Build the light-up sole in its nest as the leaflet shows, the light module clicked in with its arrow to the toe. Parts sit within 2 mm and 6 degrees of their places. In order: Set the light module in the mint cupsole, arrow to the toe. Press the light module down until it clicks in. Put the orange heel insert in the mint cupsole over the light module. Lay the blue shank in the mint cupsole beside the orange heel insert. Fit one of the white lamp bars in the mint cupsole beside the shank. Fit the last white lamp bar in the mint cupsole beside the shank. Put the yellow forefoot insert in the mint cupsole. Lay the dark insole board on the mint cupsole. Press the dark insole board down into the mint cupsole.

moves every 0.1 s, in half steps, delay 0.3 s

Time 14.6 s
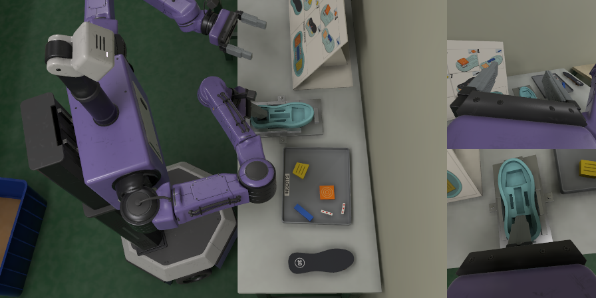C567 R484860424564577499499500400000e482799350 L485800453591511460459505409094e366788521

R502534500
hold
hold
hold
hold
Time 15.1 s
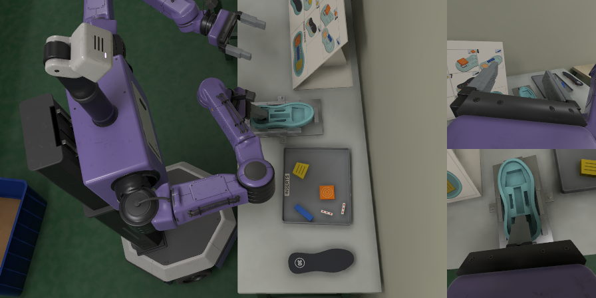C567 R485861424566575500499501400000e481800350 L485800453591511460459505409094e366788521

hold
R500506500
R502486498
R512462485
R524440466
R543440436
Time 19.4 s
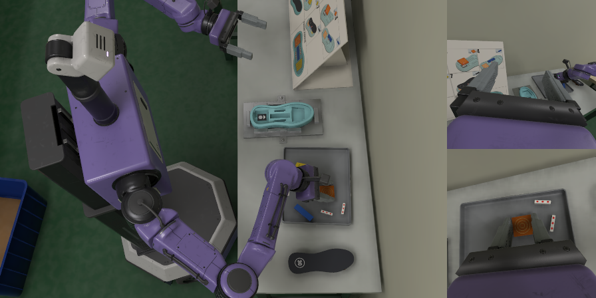C567 R531865361563577499498500400041e467800286 L485800453591511460459505409094e366788521

R498484502
R495466508500500498505
R481452526
R465446549
R446450575500498500500
R434454592
R427464603e549488575
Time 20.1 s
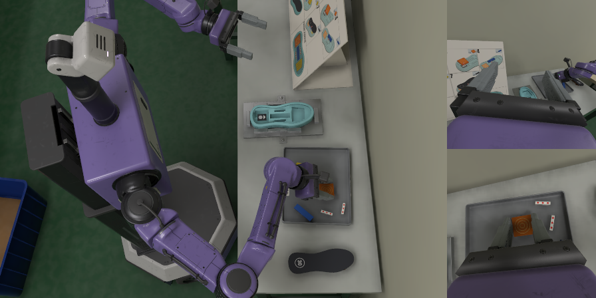C567 R530861362564577499498500400041e468799286 L485800453591511460459505409094e366788521

R423470607e551490592
R420476608e548490599
R420478608e545486609
R420484608e538486617
R420488610500498500500
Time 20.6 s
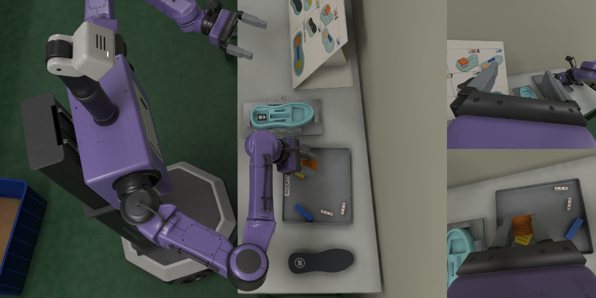C567 R517852380564577499499500400041e476795298 L485800453591511460459505409094e366788521

R420492610
R420496610
R420502608
R425510603
R435522586
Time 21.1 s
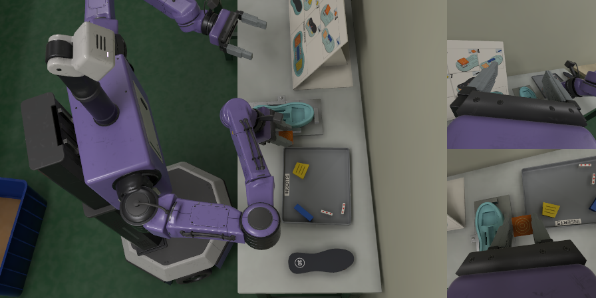C567 R501849402564577499499500400041e483793322 L485800453591511460459505409094e366788521

R449530567
R470534541
R486530521
R495520506
hold
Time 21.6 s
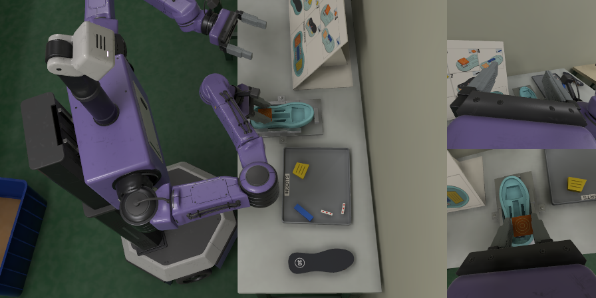C567 R486852423564577499499500400041e482794348 L485800453591511460459505409094e366788521

hold
hold
hold
hold
hold
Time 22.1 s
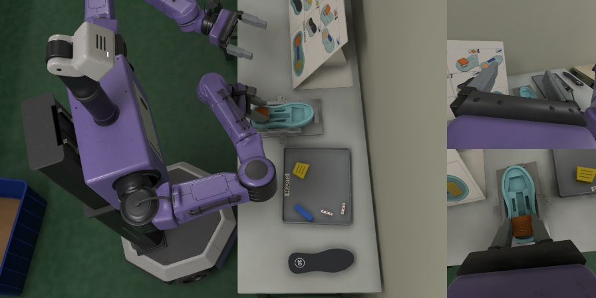C567 R485855425564577500500500400041e482796349 L485800453591511460459505409094e366788521

R500504500
R498510500
R498514500
R498514500500502500500
R500512500
hold
R500504498
hold
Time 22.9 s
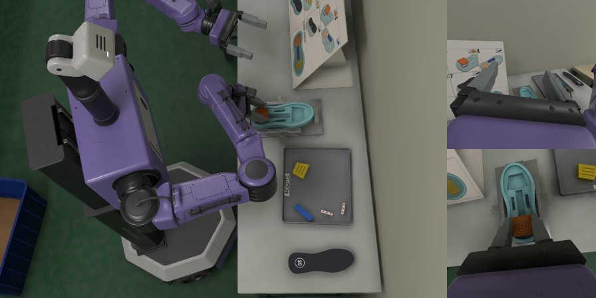C567 R485857425564577499499500400041e482797350 L485800453591511460459505409094e366788521

hold
R500500500
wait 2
R500500500500500500510
R500500500500500500507
hold
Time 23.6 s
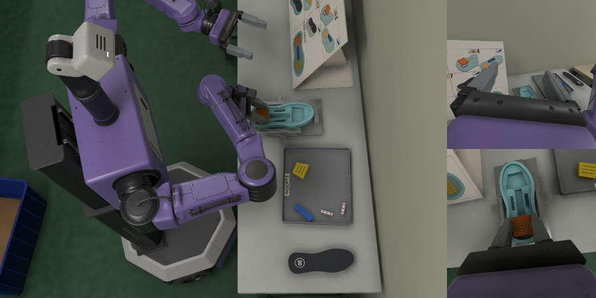C567 R485858425564577499499500400041e482797350 L485800453591511460459505409094e366788521

hold
hold
hold
R501484494
R504470484500502500500
R514462457500510500500
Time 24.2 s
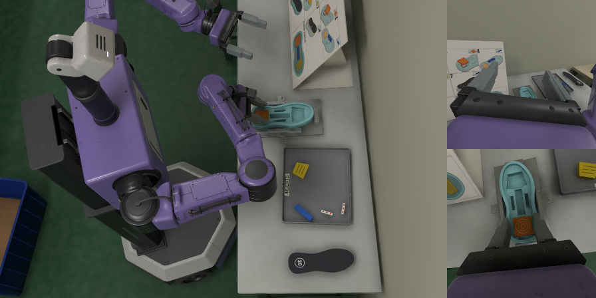C567 R485858425564577499499500400048e482797350 L485800453591511460459505409094e366788521

R525466430500518500500
R534472403500526502500
R540478384500532502484
R543486372500536502500
R544492368498538500500
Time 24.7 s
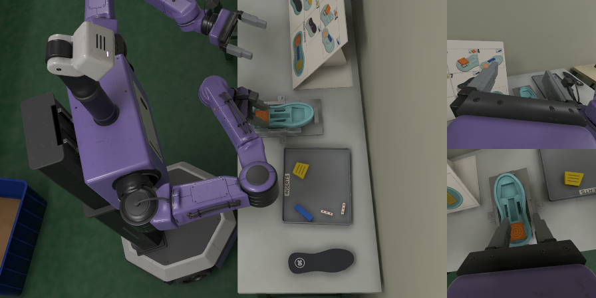C567 R487853417564577496493500400048e483794345 L485800453591511460459505409094e366788521

R544496368498538500500
R544498366498540500500
R544502366500538500500
R544504366500538500500e474504397
R544508366500538500500e468508400
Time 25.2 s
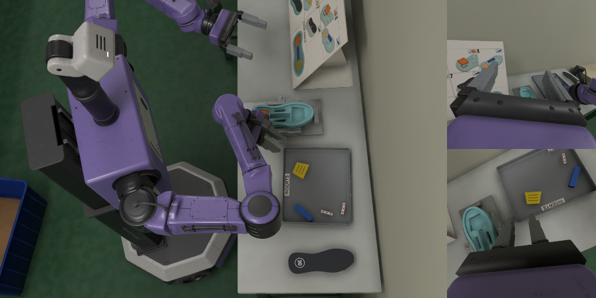C567 R496850392560577480469500405032e484790325 L485800453591511460459505409094e366788521

R542512368498538502500e463510406
R541516372498538502500
R539520379498536500500
R533528399500530500500
R524534420500522500500
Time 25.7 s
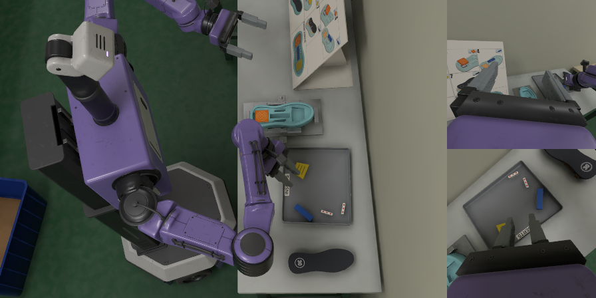C567 R506852362551578464442500418032e477791300 L485800453591511460459505409094e366788521

R515534449
R509528475
R503520492
hold
hold
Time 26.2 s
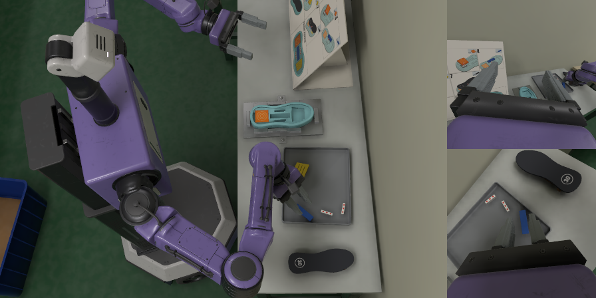C567 R511858346545578457431500428032e471794290 L485800453591511460459505409094e366788521

hold
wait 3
R502508496500500500495
R507518491
R507526489
R507528491
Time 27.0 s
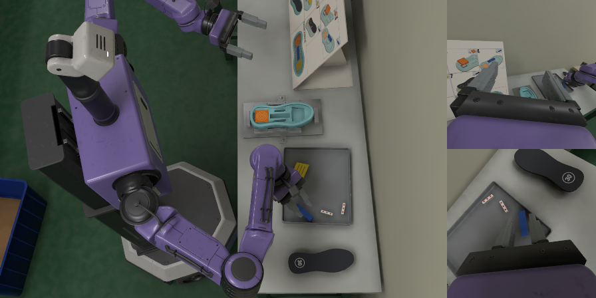C567 R511859346545578457431499428032e471794290 L485800453591511460459505409094e366788521

R505522494
R502516498
hold
hold
R500502500
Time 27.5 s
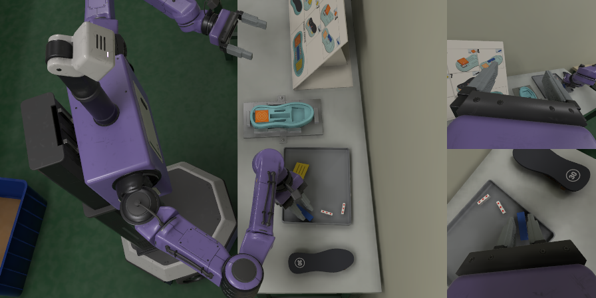C567 R512864344545578456431499428027e471796290 L485800453591511460459505409094e366788521

R500500500500500500486
hold
R500500500
hold
hold
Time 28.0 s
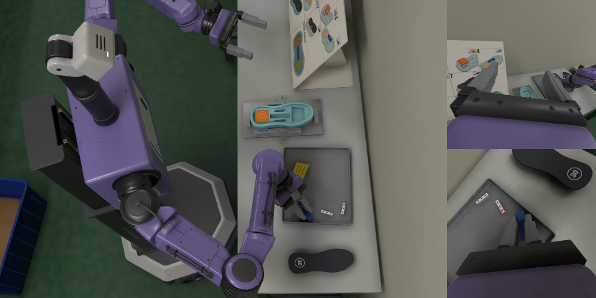C567 R512865345545578456431499428016e471797290 L485800453591511460459505409094e366788521

R500500498500500500496
hold
hold
R500500500
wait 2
R500484502
R499466510500498500505
R495452532500492500500
R490448561500484500500
R486450593500474500500
R484456615500468500500
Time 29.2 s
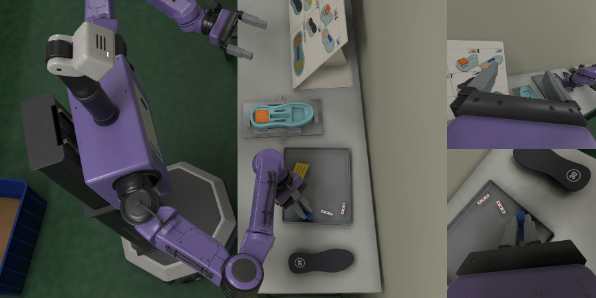C567 R512863345545578457431499427016e471796290 L485800453591511460459505409094e366788521

R481464629500464500500
R478470632500462500500e538494584
R478476634500460500500
R478480636502460500500
R478484638502460500500
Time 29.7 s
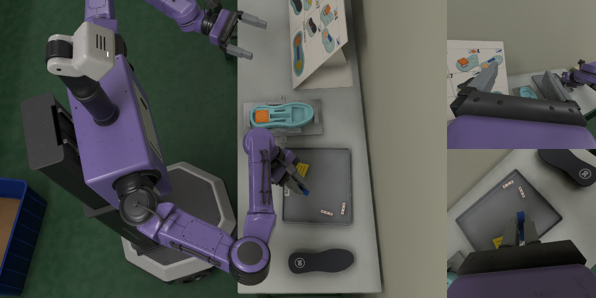C567 R510853363552578465445499417016e477791301 L485800453591511460459505409094e366788521

R475488640502462500500
R475492640500462500500
R476496638502460500500
R476504636502460500500
R479512628502464500500
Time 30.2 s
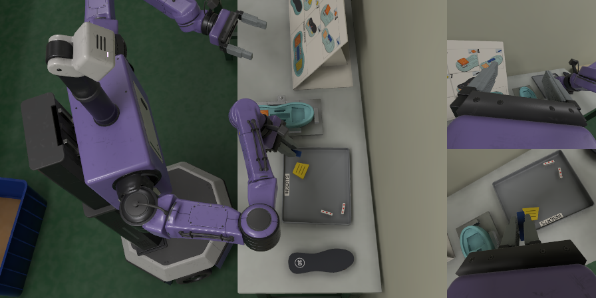C567 R505849394560578482472499404016e484791324 L485800453591511460459505409094e366788521

R481522609502470500500
R485532585502478500500
R491534551
R496530524
R499520506
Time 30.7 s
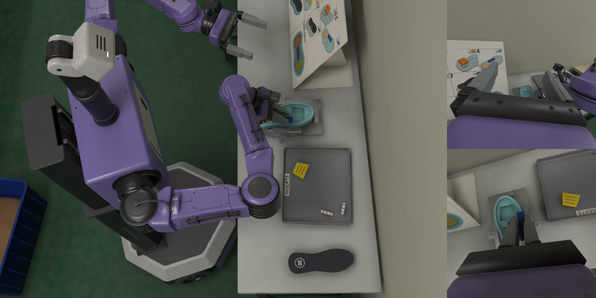C567 R500850418562578496494499400016e484793339 L485800453591511460459505409094e366788521

hold
R500504500
hold
hold
hold
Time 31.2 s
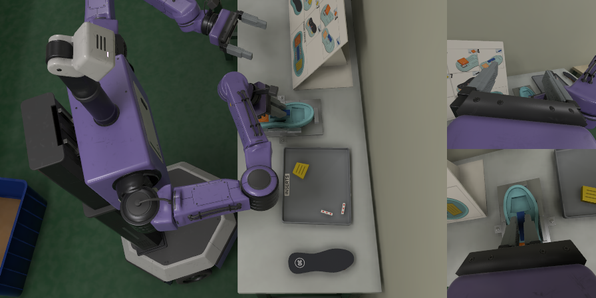C567 R499856424562578500500500400016e483797344 L485800453591511460459505409094e366788521

hold
R500506500500500500506
R500512500
R500516498500502500500
R498518498
R498516498
R498512500
R500506500
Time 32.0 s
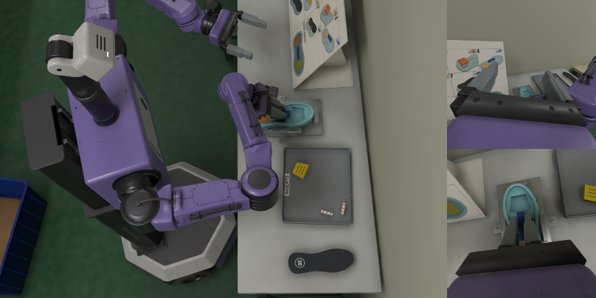C567 R499857424562578500500500400016e483798344 L485800453591511460459505409094e366788521

hold
hold
hold
hold
R500500500500500498510
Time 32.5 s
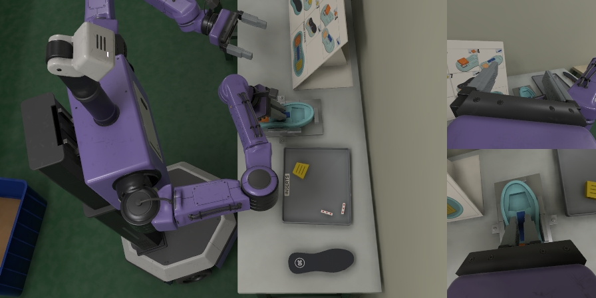C567 R499859424562578499499500400016e483799344 L485800453591511460459505409094e366788521

R500500500500500498507
hold
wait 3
R503484494
R506470484500502500500
R514460459500504500500
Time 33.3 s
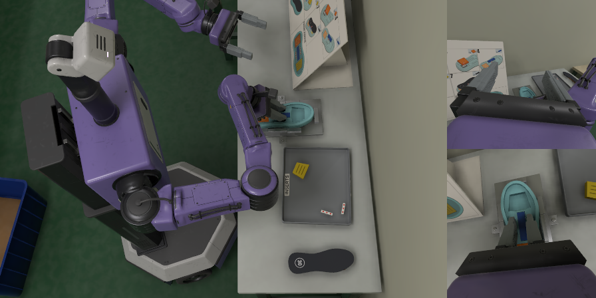C567 R499859424563578499499500400023e483799345 L485800453591511460459505409094e366788521

R525462430500508500500
R536470401500512500500
R544478382500516500504e501488394
R547484372500518500500
R548490368498518500500
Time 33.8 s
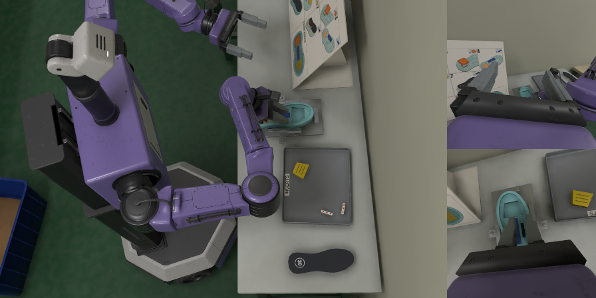C567 R502853417563578498497500400023e484796339 L485800453591511460459505409094e366788521

R546494366498518500500
R546498366498518498500
R548500366498518498500
R548502368498518498500
R548504368500518500500
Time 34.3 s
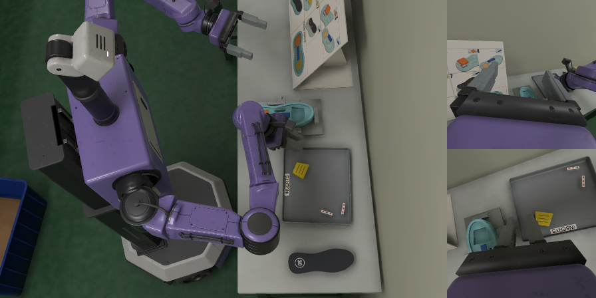C567 R511851391562578490485500401027e482793316 L485800453591511460459505409094e366788521

R546508368500516500500
R546514370500516500500
R543520378498516498500
R537528395498514498500
R529534418e464518460
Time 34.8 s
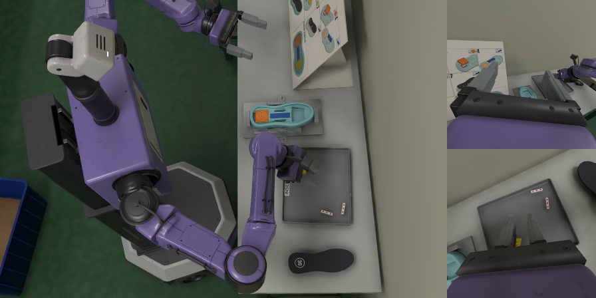C567 R521852364561577483473500404027e474793294 L485800453591511460459505409094e366788521

R517534448500506500500
R509530473
hold
R500510498
hold
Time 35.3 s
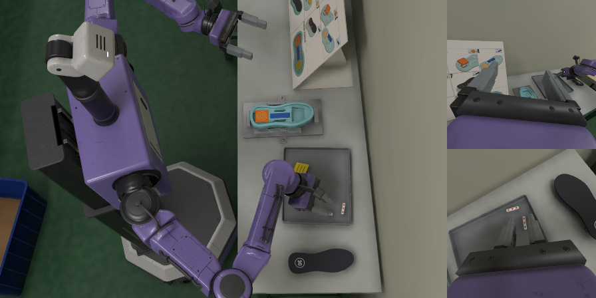C567 R528858346560577478466500406027e465796282 L485800453591511460459505409094e366788521

hold
hold
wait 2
R504508498500500500495
R508518497
R511524495
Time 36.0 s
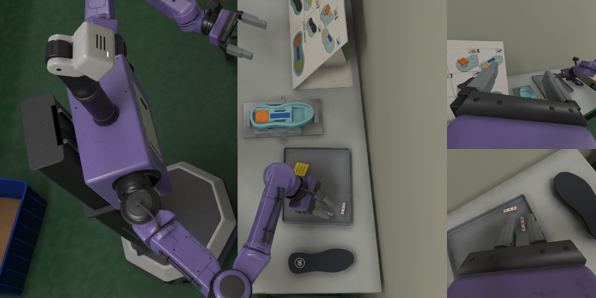C567 R528859345560577478465500406027e464797282 L485800453591511460459505409094e366788521

R510526497
R506520499
R502516500
hold
hold
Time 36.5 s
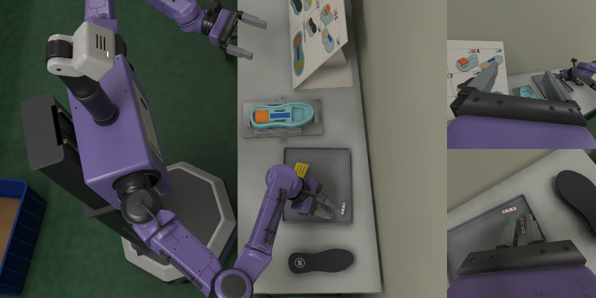C567 R529863344560577478465500406022e465798283 L485800453591511460459505409094e366788521

hold
R500500500500500500484
hold
hold
hold
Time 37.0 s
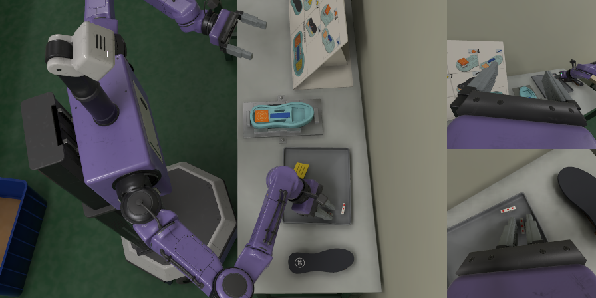C567 R530865344560577478465500406022e465798283 L485800453591511460459505409094e366788521

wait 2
R498482502
R495464512
R486450539500496500500
R475446570500492500500
R465450601498488500500
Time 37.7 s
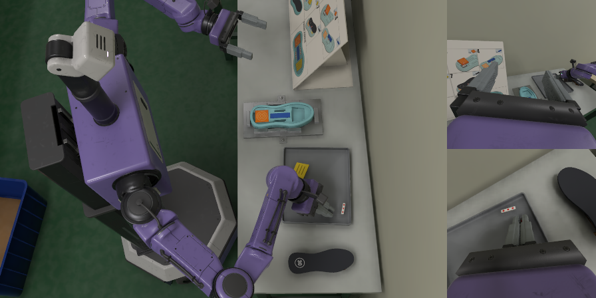C567 R529864345560577478465500406006e465798283 L485800453591511460459505409094e366788521

R457458622498486500500
R452466634500484500500e556490584
R452472638500482500500e555494594
R450478638500482500500
R449482640500482500500
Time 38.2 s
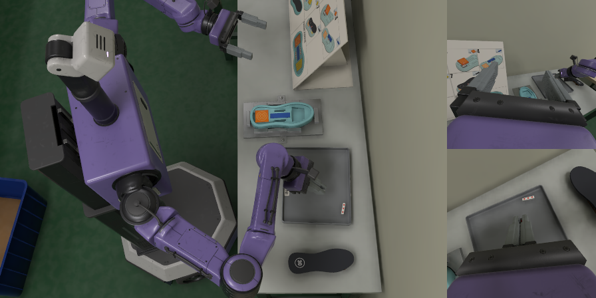C567 R523854362562576481472499404006e471794290 L485800453591511460459505409094e366788521

R449484642502482500500
R449486642502482500500
R449492642502482500500
R447496639500482500500
R448504637500482500500
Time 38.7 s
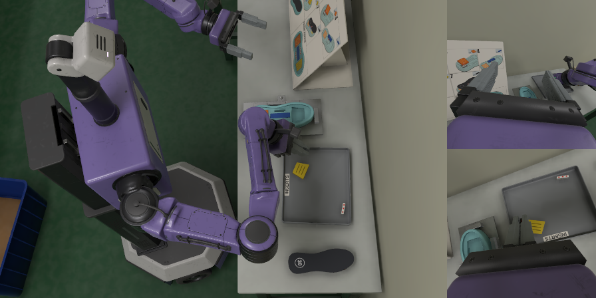C567 R513849390564576489484499401006e481793311 L485800453591511460459505409094e366788521

R450510634500484500500
R456520616502486500500
R464528595502490500500
R478532560502492500500
R489532531
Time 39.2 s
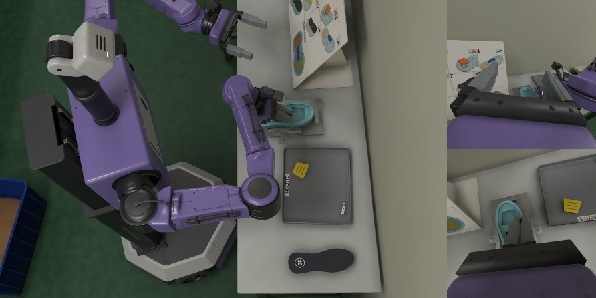C567 R502850421564576497496499400006e483793342 L485800453591511460459505409094e366788521

R497522510
hold
hold
hold
hold
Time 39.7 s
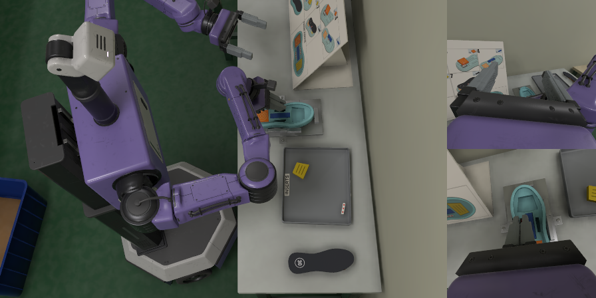C567 R499855429564577499499500400006e482797349 L485800453591511460459505409094e366788521

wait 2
R500504500
R500508500500502500500
R500512500
R500512498
R500512498
hold
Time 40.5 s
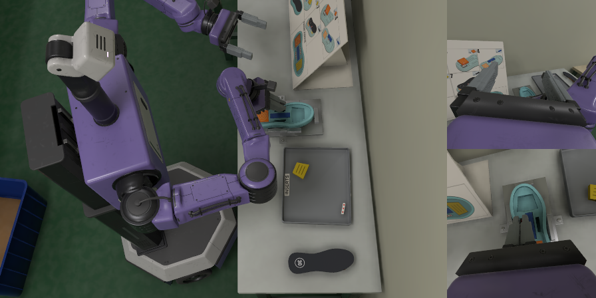C567 R499856429564577499499500400006e482797349 L485800453591511460459505409094e366788521

R500504500
R500502500
hold
hold
hold
R500500500500500500520
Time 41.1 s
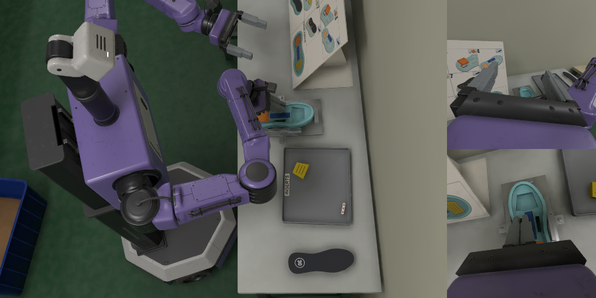C567 R499858428564577499499500400006e482798349 L485800453591511460459505409094e366788521

hold
hold
hold
hold
hold
R503486492
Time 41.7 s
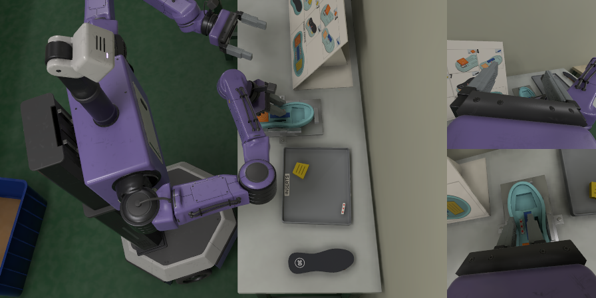C567 R499858428564577499499500400026e482798349 L485800453591511460459505409094e366788521

R510470481500502500500
R525460454500504500500
R538462426500506500500e514480423
R551472397500508500500e511488399
R561480380500510500518
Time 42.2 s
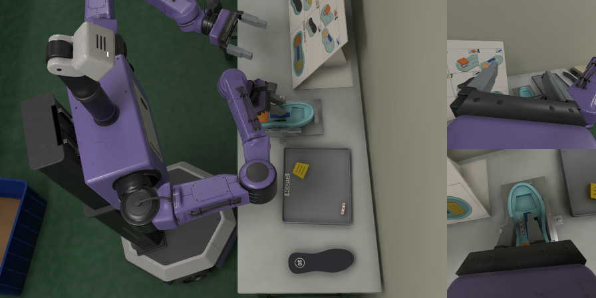C567 R500856428564577499499500400026e482797348 L485800453591511460459505409094e366788521

R564486372500512500500
R566492368500512500500
R566496368498512500500
R566500368498512500500
R566502368498512500500
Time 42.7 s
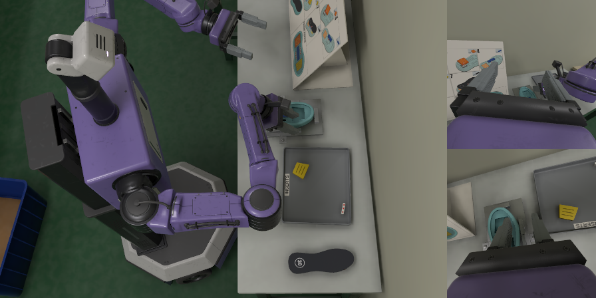C567 R511850405564577495492500400044e484794323 L485800453591511460459505409094e366788521

R564504368500512500500
R564506368500512498500
R564510368500512498500
R564514370500512500500e450514416
R561520374500512500500
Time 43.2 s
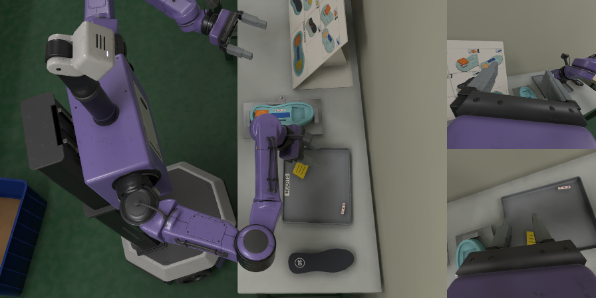C567 R525851378563577490484500401044e477794300 L485800453591511460459505409094e366788521

R553528391
R543534412498506500500
R528534443498504500500
R513532471
R505520488
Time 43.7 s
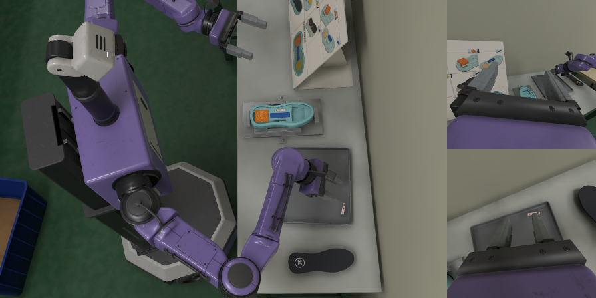C567 R536854355563576486477500403044e469796287 L485800453591511460459505409094e366788521

hold
R500504500
hold
hold
hold
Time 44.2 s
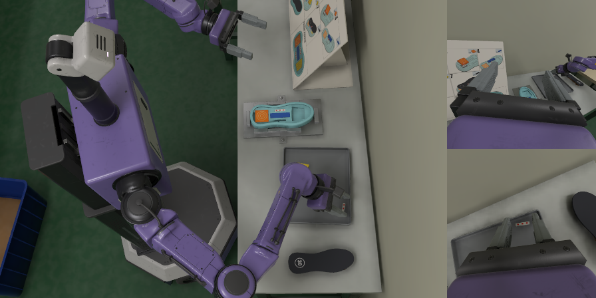C567 R540859348563576484476499403044e467798285 L485800453591511460459505409094e366788521

hold
R504508498
R510516499
R512524497
R510526499
R506522499
R502516500
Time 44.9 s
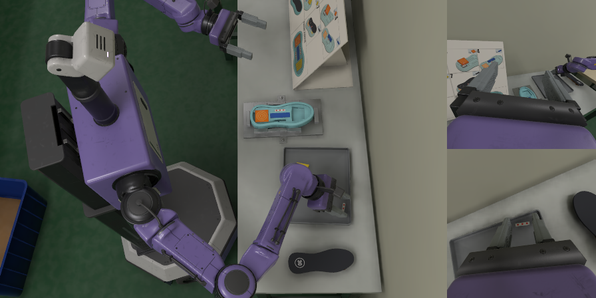C567 R541861348563576484476499403044e467799285 L485800453591511460459505409094e366788521

hold
hold
hold
R500500500500500500485
hold
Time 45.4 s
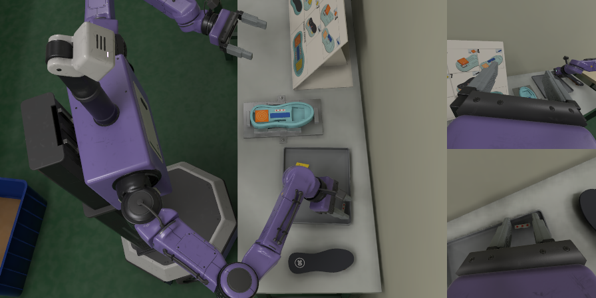C567 R542865347563576484476499403044e468800286 L485800453591511460459505409094e366788521

hold
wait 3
R498482504
R495464510500496500505
R487452527500484500500
R477454544500472500500
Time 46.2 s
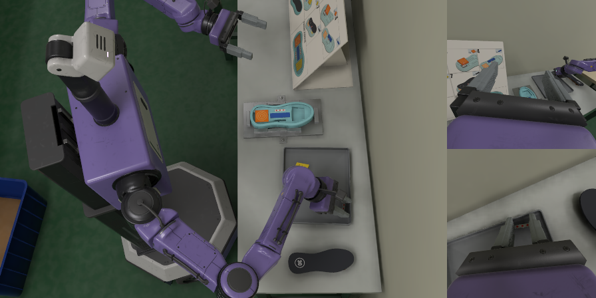C567 R542865347563576484476499403033e468800286 L485800453591511460459505409094e366788521

R470460559500460500500
R465468567502454500500
R465474571502450500500
R462478573502450500500
R462482575500450500500
